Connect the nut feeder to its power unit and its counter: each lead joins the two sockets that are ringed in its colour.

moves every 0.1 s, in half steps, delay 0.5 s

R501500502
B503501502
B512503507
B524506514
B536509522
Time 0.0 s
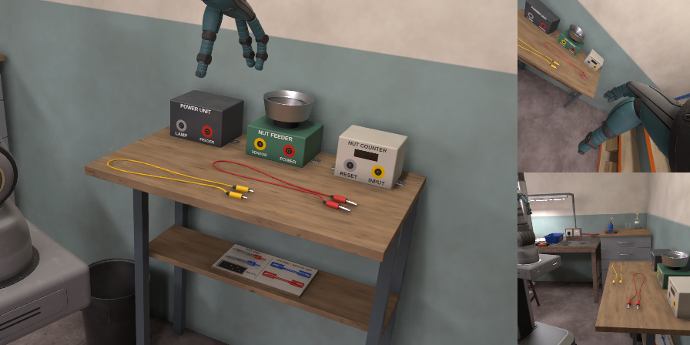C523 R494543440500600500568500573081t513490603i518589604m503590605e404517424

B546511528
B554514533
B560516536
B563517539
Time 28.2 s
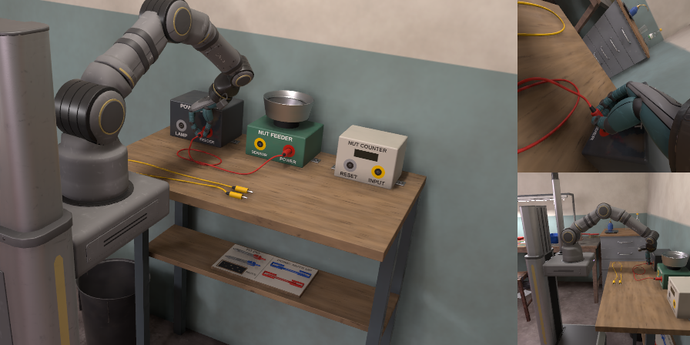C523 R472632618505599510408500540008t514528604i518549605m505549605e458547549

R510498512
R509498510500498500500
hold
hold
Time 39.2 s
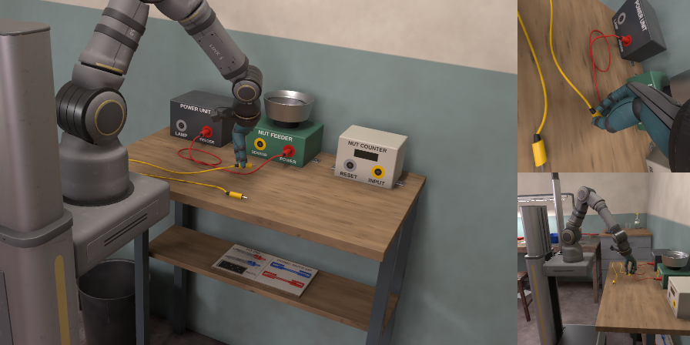C523 R501630566515596475483527595008t512529604i517549606m504550605e451525525

R498504536484456488500e490520536
R498504536484456488500
R500506535485456486500
R500506535485456486500
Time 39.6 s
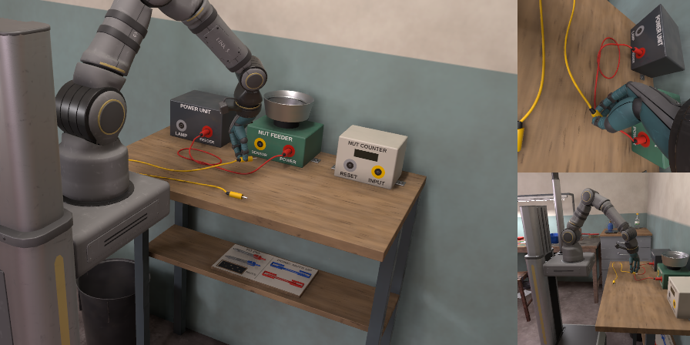C523 R501629572526592470460538583008t512529604i517549606m504550605e452528531

R500508535487456485500
R500508534489458484500
R502508535492462486500
R506506536492468488500
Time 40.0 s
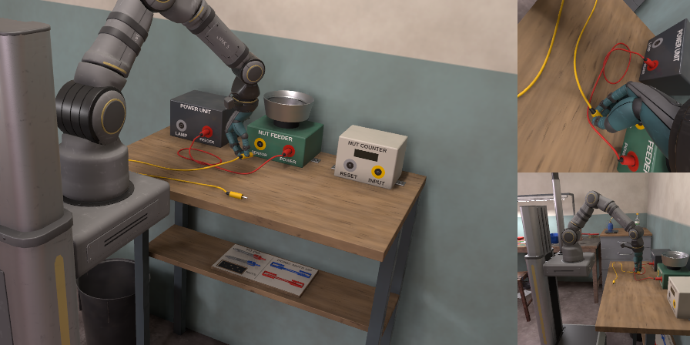C523 R501629579539587469444549567008t512529604i517549606m504550605e451531537

R513508542495478491500
R518508545496486495500
R518508540
R515506531
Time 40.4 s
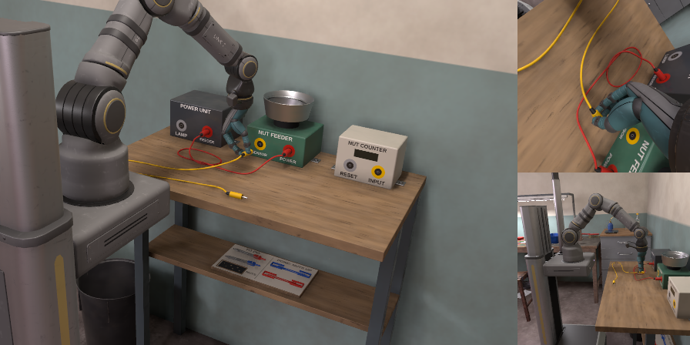C523 R502630585553581474434559547008t513529604i517549606m504550605e449534541

Ri500491497m500496498
hold
hold
hold
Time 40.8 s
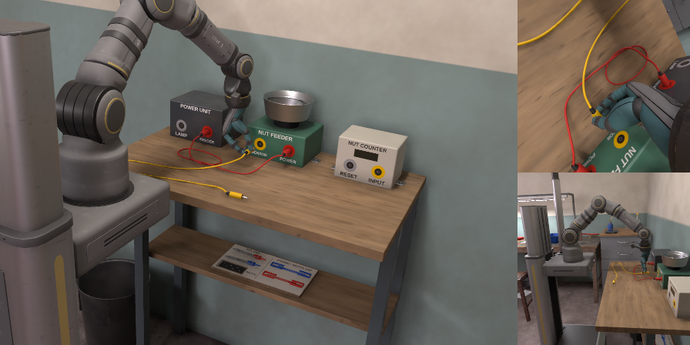C523 R504631592561577480431564534008t513529604i517549606m504550605e449538545

hold
R502498508503500497500
R507496517505500496500
R509496522
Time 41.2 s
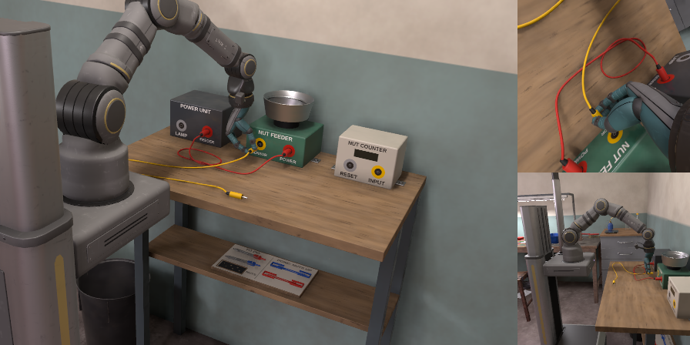C523 R505632595562576481431564533008t513529604i518549606m504549605e451541548

R510498520
R510500518
R508498514
hold
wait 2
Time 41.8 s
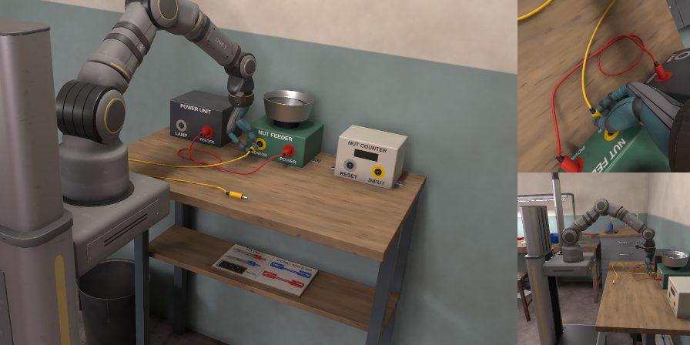C523 R506632598563576482432565535008t513529604i518549606m504549605e451542548

R504500507
R505500511
R505500511
R504500507
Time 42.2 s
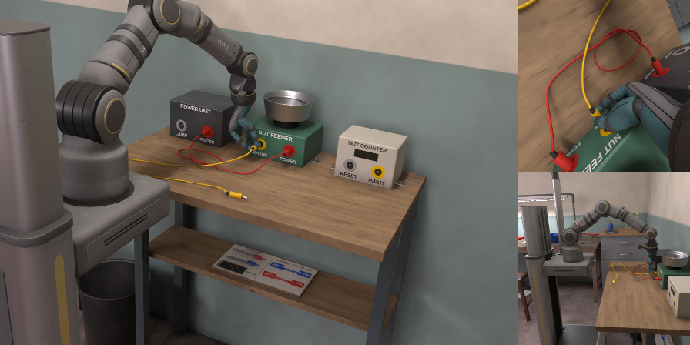C523 R507632600563576482432565535008t513529604i518549606m504549605e452544549

hold
hold
Rt500508497i499493497m500498499
Rt500503499i500497499m500499499
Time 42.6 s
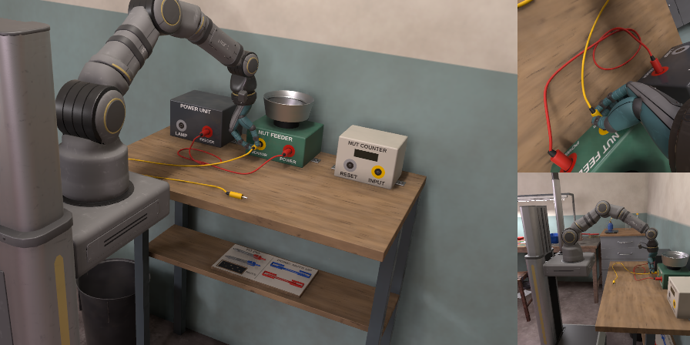C523 R508632601563576482432565535008t514529604i518549606m504549604e452544550

Rt500499500i500501500m500501500
Rt500499500i500501500m500501500
Rt499498500i500502500m500502500
Rt499498500i500502500m500503500
Rt499494500i500506499m500506500
Ri499507499m500506501
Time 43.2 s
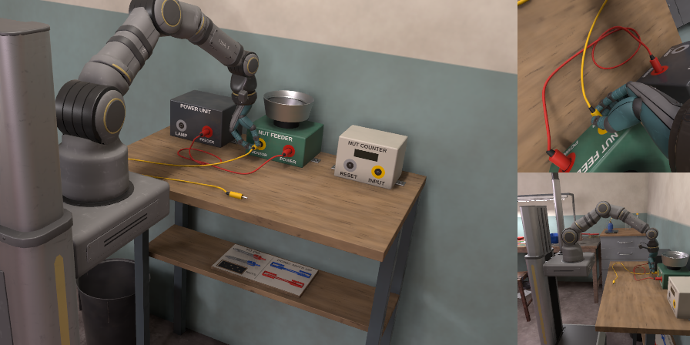C523 R508632601563576482432565535009t515528604i519550606m504549604e452545550

Rt499496500
Ri499502500
hold
hold
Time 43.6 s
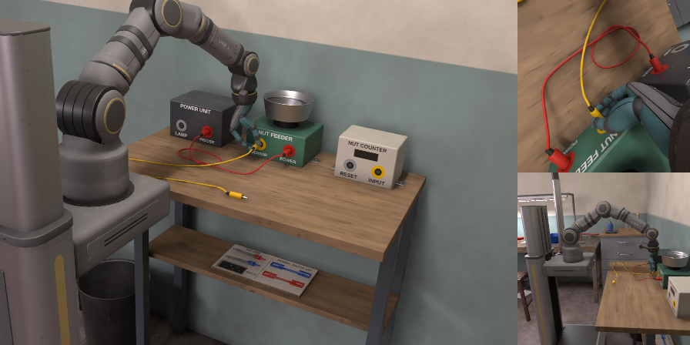C523 R508632602563576483432565535014t514526604i519552606m504552604e452545550

hold
hold
R501500498500504500500
R501502496
R500502494500504500500
R501502496
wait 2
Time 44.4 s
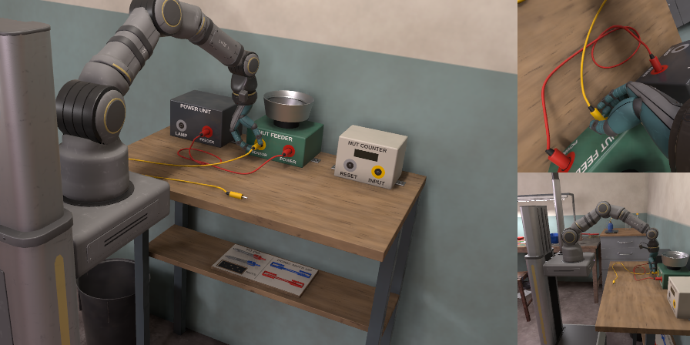C523 R508632602563576482432565535024t513521604i518558606m504557605e452545550

hold
R502500499500502500500
R501500498t500503500i500496500m500498500
Rt500505500i500494500m500495500
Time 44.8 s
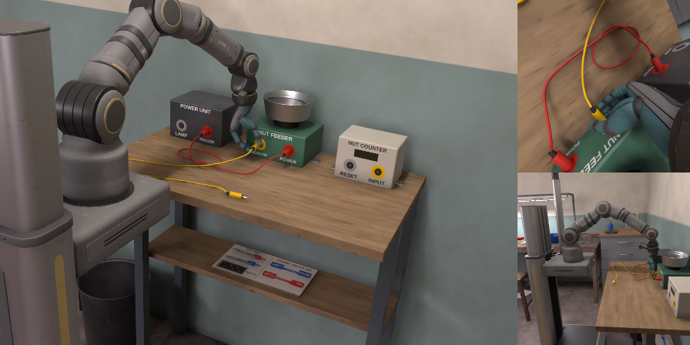C523 R508632601563576481433565536024t513521604i518558606m504557605e452545550

Ri500494500
Rt499504500i500494500m500495500
Rt499504500i500494500m500495500
Rt500504500i500494500m500495500
Rt500501500i500498499m500499500
Rt501507498i500494498m500498499
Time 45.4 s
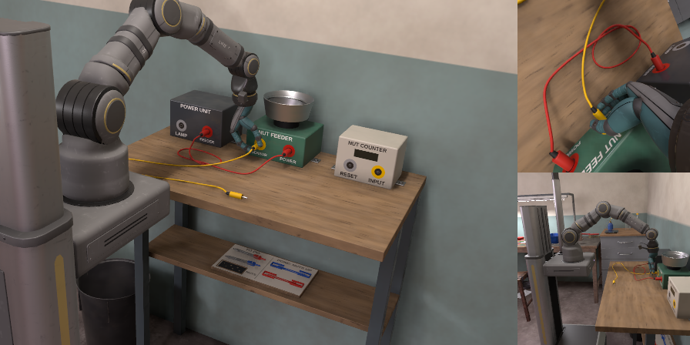C523 R508633601562576481433565537019t513523604i518555606m504555605e452545550

Rt502515495i499490496m500496498
Rt502520493i499487495m500494497
Rt502518493
Rt502519493i499486495m500493497
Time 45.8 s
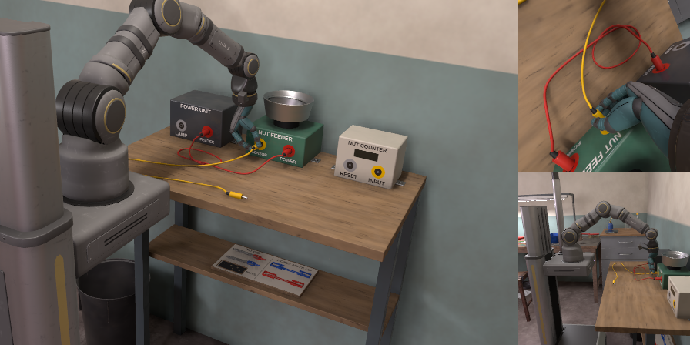C523 R508633601562576481433565537010t513527605i518549606m504550606e452545550

R500500500499500502500
Ri499486494
R502498499499498502500
R502498499498496501500
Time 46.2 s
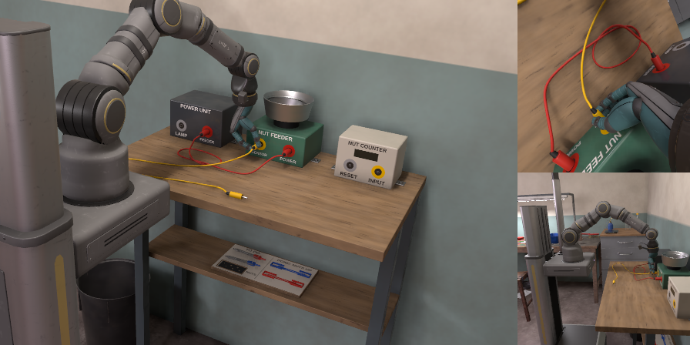C523 R508633601562576481433565537008t513528604i518548606m504550605e452545550

R502498499498496501500
R502498499498496501500
hold
hold
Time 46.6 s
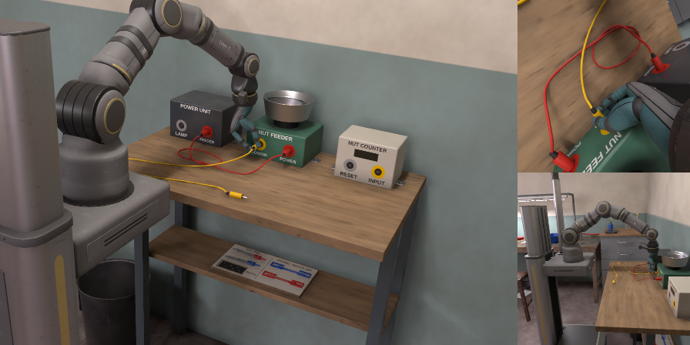C523 R508633601562576480433564536007t513528604i517548606m503549605e452545550

hold
hold
Rt503522491i499484494m501493497
R503500503t504530485i499479490m501490495
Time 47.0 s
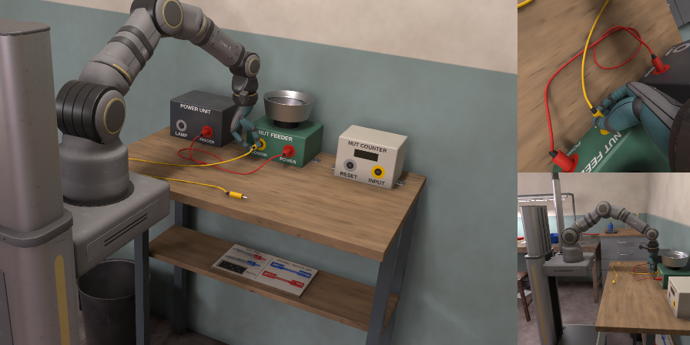C523 R508632601562576481432564534007t513528604i517548606m503549605e453545550

R503500503498498501500t504531484i499478489m501489495
R504498505t504532484i500477488m500488495
R502498506
R502500506
R504500507500498500500
R504500507
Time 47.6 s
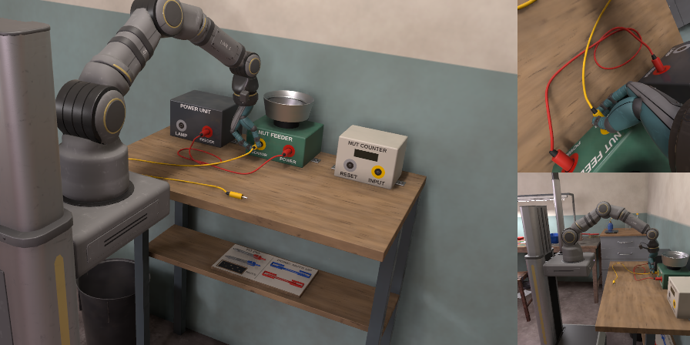C523 R508632601562576481431564534007t513529604i516548606m504549605e453545550

R504500507498498501500
R505500509
R505500509498498501500
R505498509
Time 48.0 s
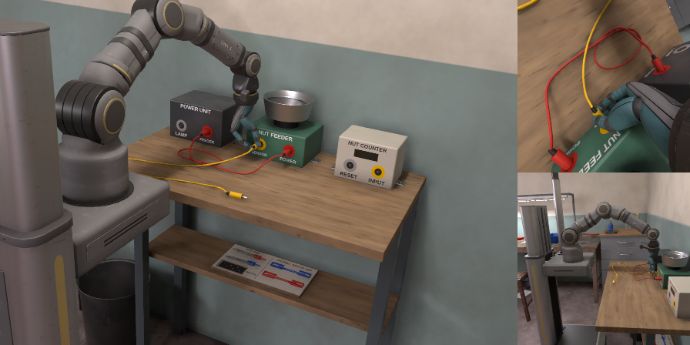C523 R508632601562576480431564533006t513529604i518547606m503549605e453546551

R505498509501496502500
R505498511
hold
R505498511500498500500
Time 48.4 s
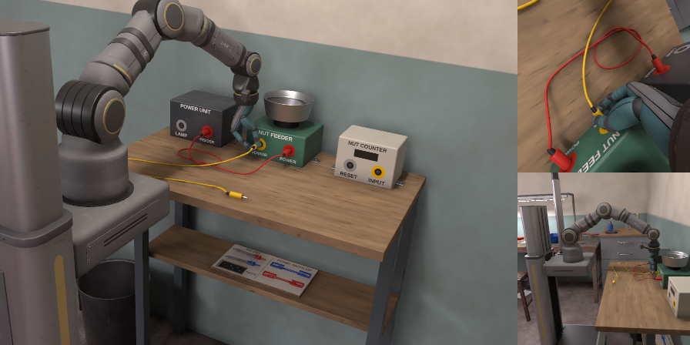C523 R508632601562576480430564531006t514529604i518547606m503548605e454547551

R505498511t501531483m501489494
hold
R505498511500498500500
R505498511
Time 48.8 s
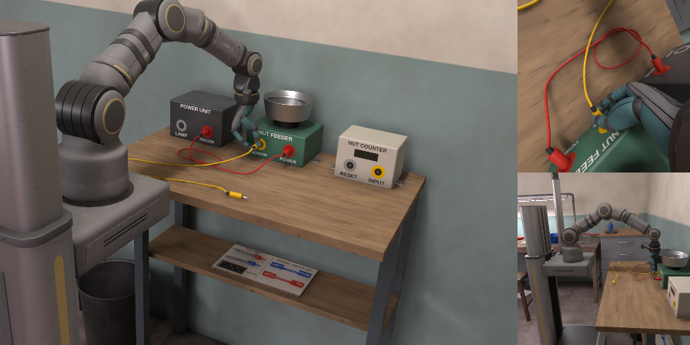C523 R509633602561577481429564530006t515529604i518547606m503548605e454548551

R506498513500498500500
R506498513500498500500t499531484
hold
hold
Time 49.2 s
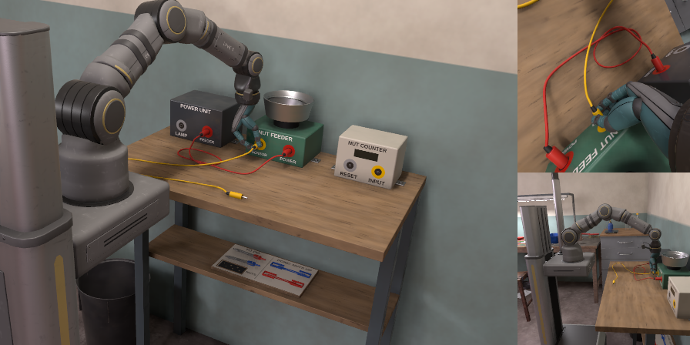C523 R509633602561577481429564529006t515529604i518547606m503548605e455549552

Rt502531484
hold
hold
R505498509
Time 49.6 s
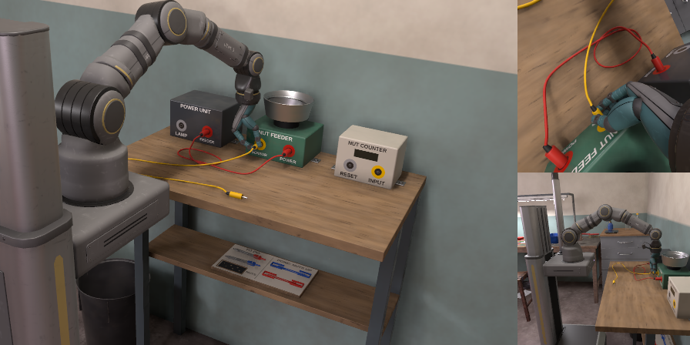C523 R509633603561577480428564528006t515530604i518548606m503548605e455550552

R504498507501500498500
R504496505503502497500
hold
R503496503
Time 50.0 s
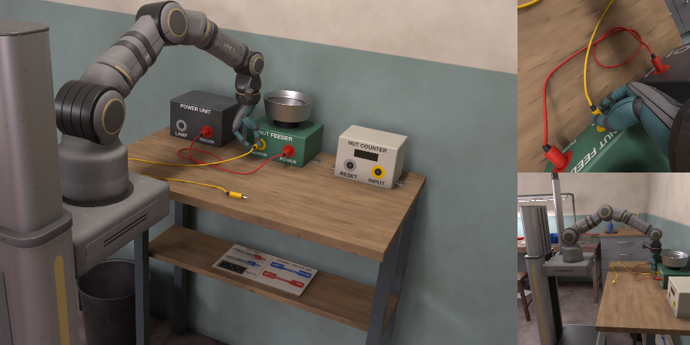C523 R509633603561577480428564528006t517530604i519548606m503548605e455550552

R501496504504502499500
R501496502504504499500
hold
R500498500
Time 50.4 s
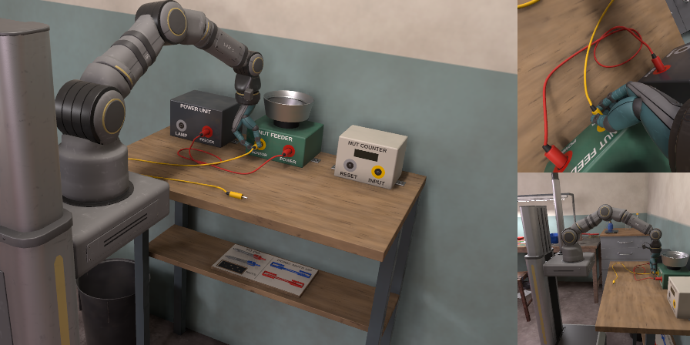C523 R509633603561577481429564528006t517530604i519548606m503548605e455550552

R500498500503502497500
R499498498
R499496498503504497500
R499496496
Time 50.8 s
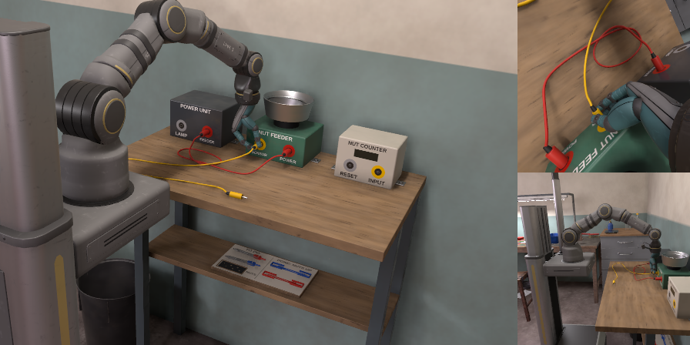C523 R509633602561577481429564530006t516530604i518548606m503548605e455548552

R499496496502504499500
hold
hold
hold
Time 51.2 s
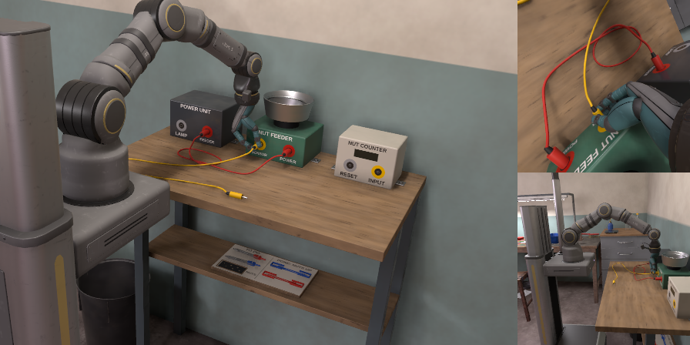C523 R509633602562576481430564532006t515530604i518548606m503549605e454547551

Rt501517493i499488495m501494497
Rt501500500i500499500m500499500
Rt500499500i500501500m500501500
Rt500499500i500501500m500501500
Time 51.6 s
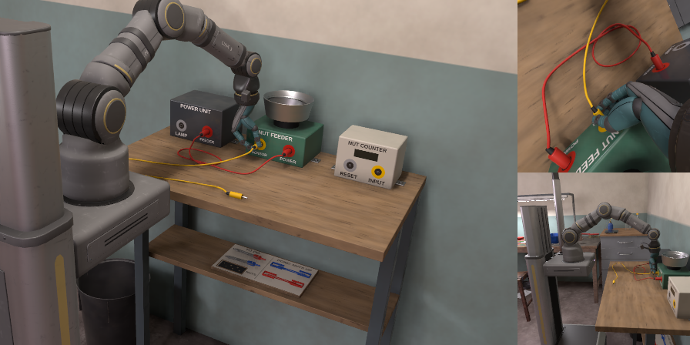C523 R509633602562576481431564534006t514530604i518548606m502549605e454547551

Rt500499499i500502499m500502499
Rt500498499i500502499m500502499
Rt500495500i499507499m500506500
Rt500496500m501504500
Rt499498501i499503500m501502500
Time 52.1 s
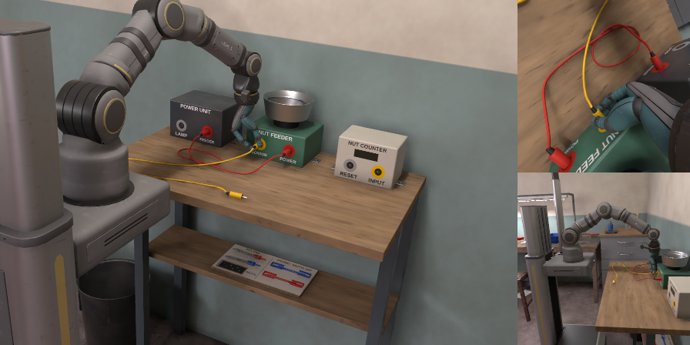C523 R509632602562576481431564534011t514527604i519550606m502551606e453546551

hold
Rm500499500
Ri500499500
hold
hold
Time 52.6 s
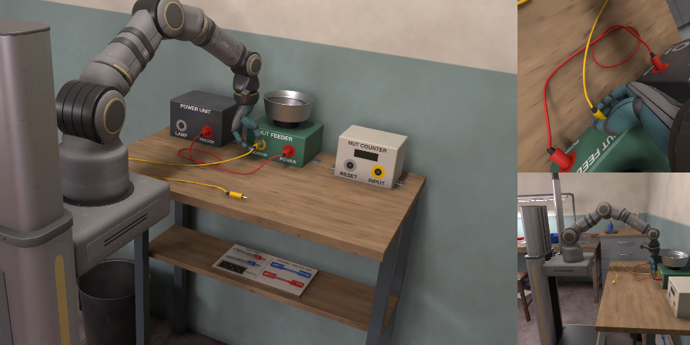C523 R509632602562576481431564534019t513524604i518555605m503556605e453546551

R486486496t500498500i500502500m500502500
R470470490501500502500
R461458480505500511500m500502500
R462454472509502522500
R471460465512504534500
R480466460512504540500e522472460
R484472459513504544500e527480465
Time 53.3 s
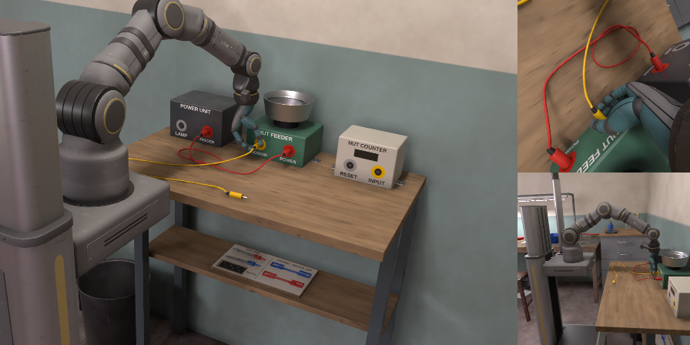C523 R508632602562576481431564534020t513523605i517556605m503555605e453546550

R488472460514502546500
R488474460516502545500
R488474460515502544500
R488474460515502544500
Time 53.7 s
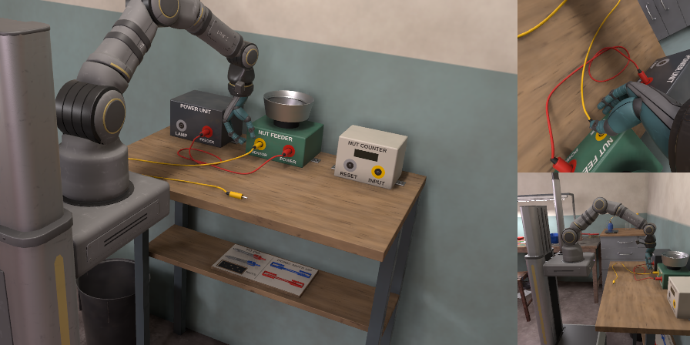C523 R502625598554583483426556537023t512521605i517557605m503557605e452538545

R489476462513502542500
R490480467511502536500
R493484475509500529500
R495490485506500519500
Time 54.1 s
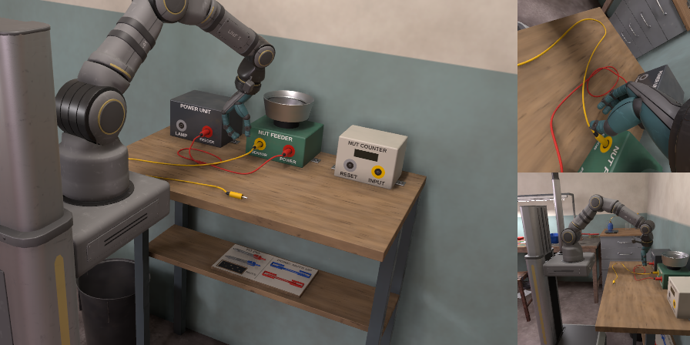C523 R499621591531595490415532542023t512521605i517557605m503557605e457535539

hold
hold
R500500500500500500500
hold
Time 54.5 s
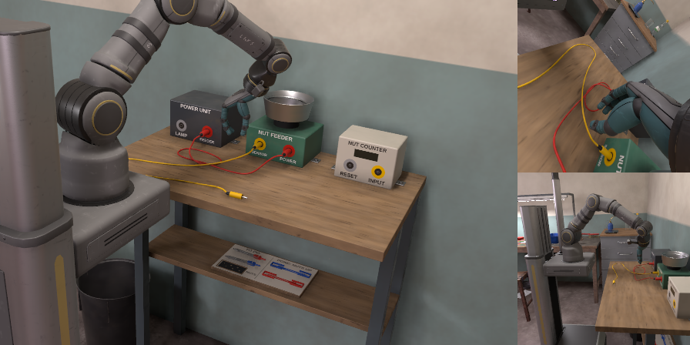C523 R496617585508600497411508544023t512521605i517557605m503557605e462535534

hold
B500498500
B499491500
B499480500
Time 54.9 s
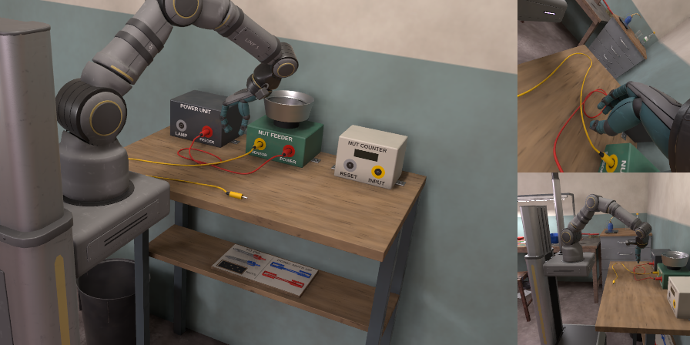C523 R495616583500600500410500544023t512521605i517557605m503557605e464535533

B499469500
B499459500
B498451500
B497444501
B497438501
B497434500
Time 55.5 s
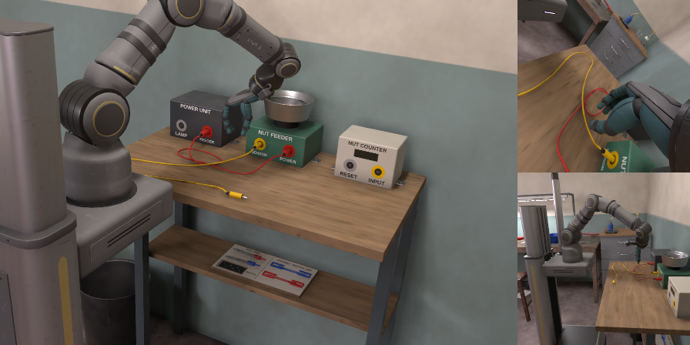C523 R497616582500600500410500544023t512521605i517557605m503557605e467535531

B497431500
B497430500
B498431500
B498434500
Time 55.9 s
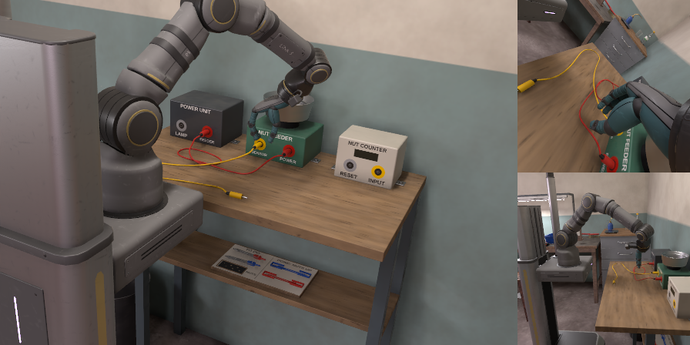C523 R515616572500600500410500544023t512521605i517557605m503557605e484535521

R500500500 B498439501
B497444501
B498452500
B498460500
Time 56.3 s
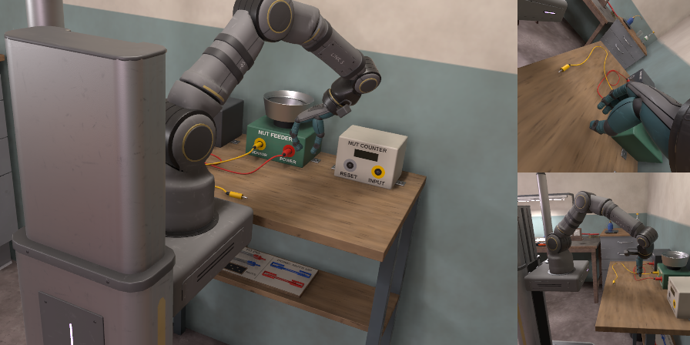C523 R541616558500600500410500544023t512521605i517557605m503557605e510535507

B499470500
B499480500
B500491500
hold
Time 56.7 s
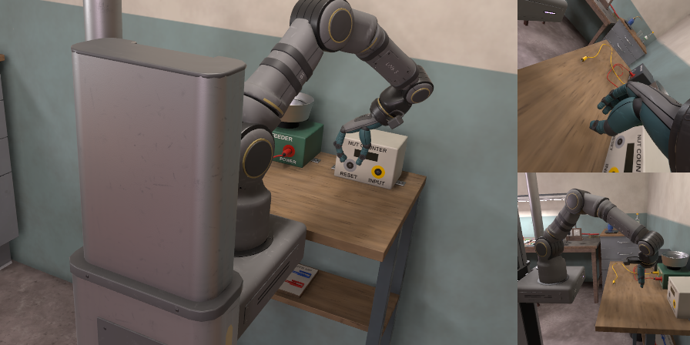C523 R564616546500600500410500544023t512521605i517557605m503557605e533535495

hold
hold
hold
R490496509500510500500
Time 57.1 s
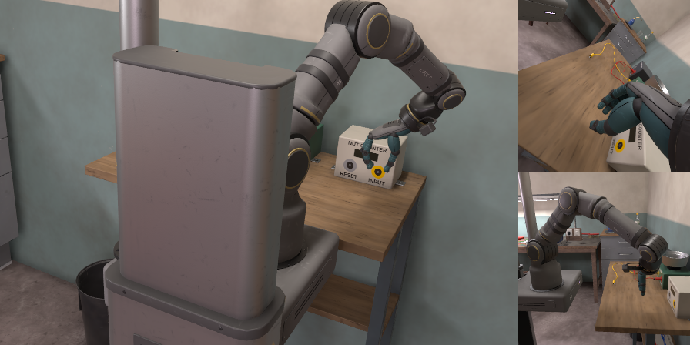C523 R577616539500600500410500544023t512521605i517557605m503557605e545535489

R478492519502518499500
R465490529502530499500
R454488536502538499500
R446490537501544498500
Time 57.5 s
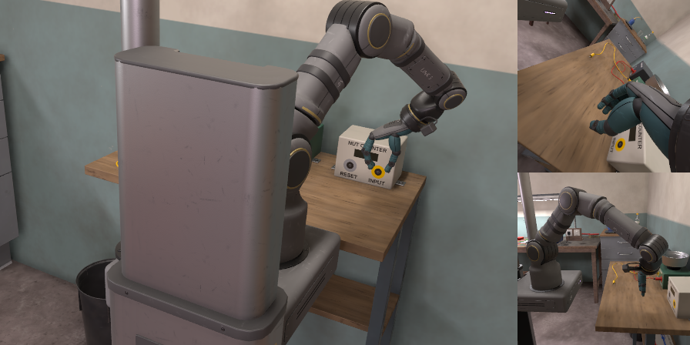C523 R576616539500600500410500544023t512521605i517557605m503557605e545535488

R440490537503546497500
R436494531503548497500
R433496528503548497500
R432500522501546498500
